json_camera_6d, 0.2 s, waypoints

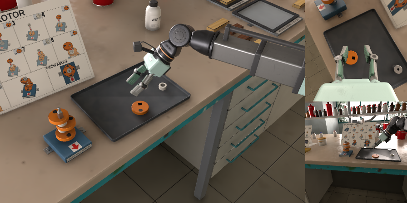R -61 -52 1152, -67 65 37, -27 -67 69, 46. Base. Camera 1746, 4 -73 -69
{"arm": {"position": [-0.061, -0.052, 1.152], "rotation": [-0.695, -0.362, -0.621, -0.269, -0.670, 0.692], "gripper": 0.046}, "base": [0.000, 0.000, 0.000]}

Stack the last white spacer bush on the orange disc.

{"arm": {"position": [-0.013, -0.070, 1.190], "rotation": [-0.705, -0.365, -0.608, -0.257, -0.667, 0.699], "gripper": 0.046}, "base": [0.000, 0.000, 0.000]}
